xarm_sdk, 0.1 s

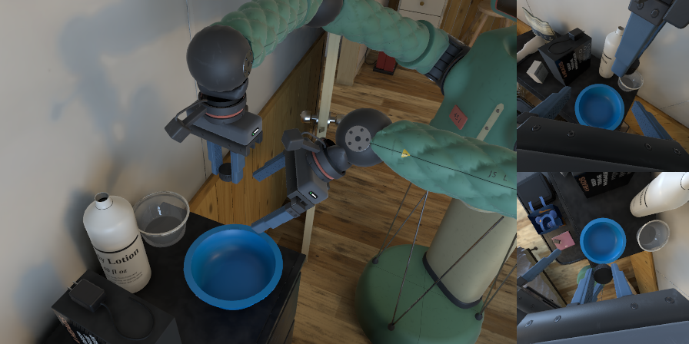R 888 168 1355, 0 1 -100, 61 -79 -1, 31. L 842 207 1309, 70 -26 -66, -35 -94 0, 110. Camera 1022 675 1855, -25 -68 -69, -94 34 1
right.set_servo_cartesian([887.7, 167.5, 1355.2, -179.6, -0.1, 37.8])
right.set_gripper_position(237)
left.set_servo_cartesian([842.2, 207.5, 1309.1, -179.8, -48.4, -20.9])
left.set_gripper_position(850)

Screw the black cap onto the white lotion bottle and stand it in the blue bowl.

right.set_servo_cartesian([888.2, 167.8, 1401.7, -179.6, 0.0, 45.8])
right.set_gripper_position(3)
left.set_servo_cartesian([890.4, 191.6, 1281.6, -180.0, -58.4, -24.7])
